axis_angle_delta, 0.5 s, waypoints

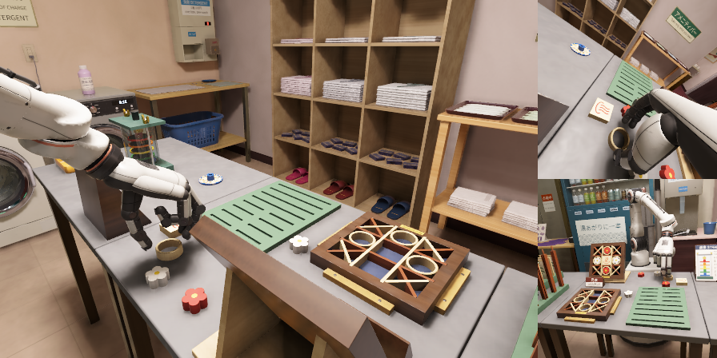R 476 229 48, 0 0 -100, 98 -19 0, 58, tips 21 27 177, 34 106 178, 9 107 178, -14 57 93, -30 55 85. Base. Camera 237 -324 416, 64 65 -40, 71 -71 -2

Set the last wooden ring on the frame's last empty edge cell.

position: 0.1 0.0 -1.0; rotation: 0.84 0.20 0.50 0.1; gripper: 5.8; thumb: 0.0 0.0 0.0; index: 0.0 -0.1 0.0; ring: 0.0 0.0 0.0; little: 0.1 0.0 0.1
base: 0.0 0.0 0.0
